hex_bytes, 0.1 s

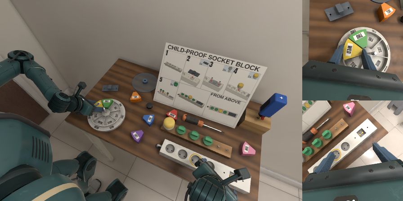R 213 568 90, 47 82 32, 59 -1 -81, 110. L -271 649 423, 37 81 45, 78 0 -63, 50. Base. Camera 692, -1 82 57, 100 1 0

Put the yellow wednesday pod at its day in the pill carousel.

8008008008008008000007FE7FF8037F67FC7FD693800800800
